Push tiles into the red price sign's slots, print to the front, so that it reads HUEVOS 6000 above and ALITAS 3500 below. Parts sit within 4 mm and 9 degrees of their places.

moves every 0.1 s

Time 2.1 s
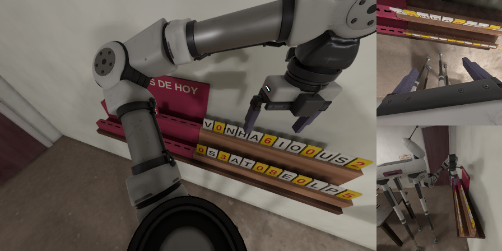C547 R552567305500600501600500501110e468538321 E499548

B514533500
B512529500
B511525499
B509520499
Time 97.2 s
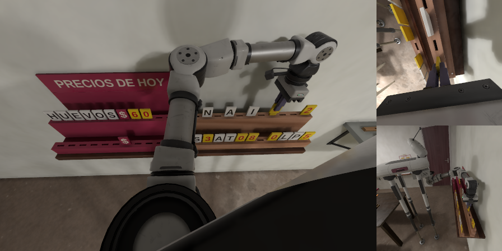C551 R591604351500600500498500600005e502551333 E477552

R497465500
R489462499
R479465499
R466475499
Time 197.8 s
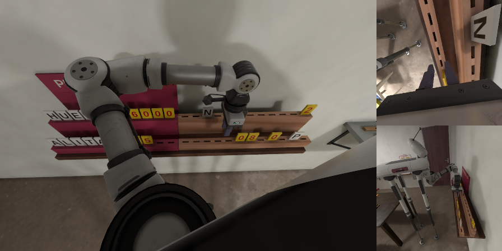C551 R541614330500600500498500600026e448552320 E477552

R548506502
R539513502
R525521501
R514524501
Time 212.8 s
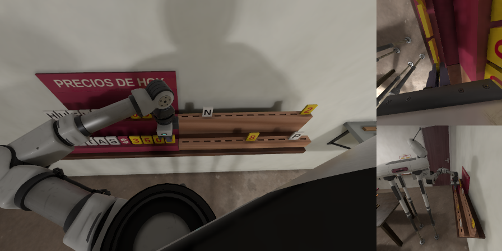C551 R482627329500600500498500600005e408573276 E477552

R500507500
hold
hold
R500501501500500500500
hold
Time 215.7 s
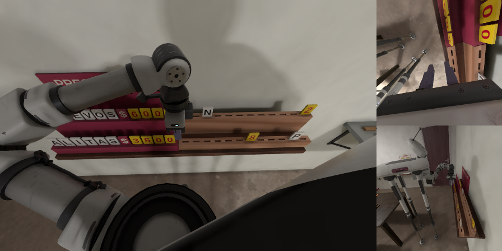C551 R495597315500600500498500600026e413554279 E477552

R511490488
R506494493
hold
hold
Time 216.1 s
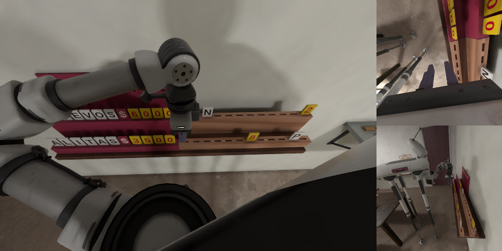C551 R498594311500600500498500600026e414551279 E477552

hold
hold
hold
hold
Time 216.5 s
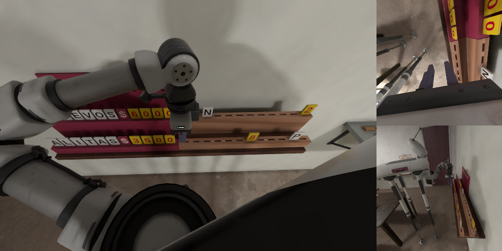C551 R498594311500600500498500600026e414551279 E477552

hold
hold
hold
hold
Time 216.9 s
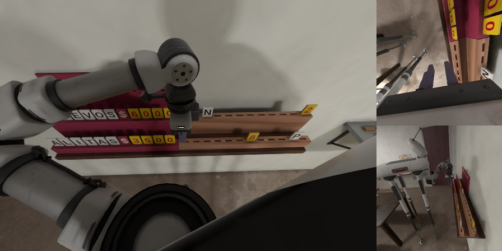C551 R498594311500600500498500600026e414551279 E477552

done
